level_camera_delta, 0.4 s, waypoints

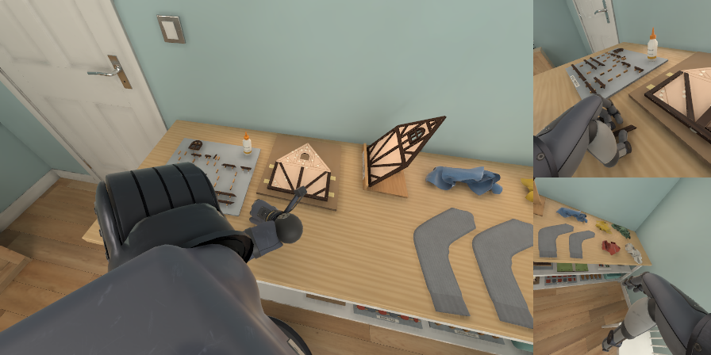R 505 243 -317, 0 100 0, 82 0 58, 96, tips 15 -12 123, 21 106 124, 4 106 125, -13 107 122, -28 104 102. L 8 652 391, 19 90 40, 85 6 -52, 5, tips 17 -32 106, 18 -61 108, 7 -43 74, -10 -40 65, -21 -39 59. Base. Head 55 50. Camera 652, 0 77 64, 100 0 0

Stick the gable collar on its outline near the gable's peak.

R500500500 L500504500500501500501t500501501i500501500m500500500r500500500l500500500 B500500500 E495499
